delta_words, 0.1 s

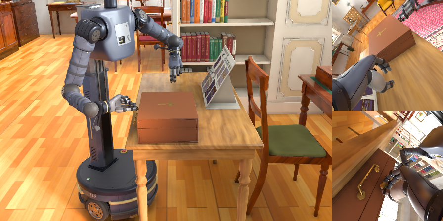R -161 635 1557, 99 10 1, -1 0 100, 6, tips 15 33 124, 25 64 126, 6 46 122, -10 43 56, -22 42 51. L 27 600 1887, 0 100 0, -5 0 100, 30, tips 15 -25 124, 24 -69 125, 6 -69 125, -10 -40 66, -21 -39 59. Base. Camera 742, -1 39 92, 100 2 0

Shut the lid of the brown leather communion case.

R right 0 tipaway 0 open 4t500497500i500503500m500503499r500499500l500500500 L right 0 open 39t500520500i500480500m500480500r500500500l500500500 B500500500
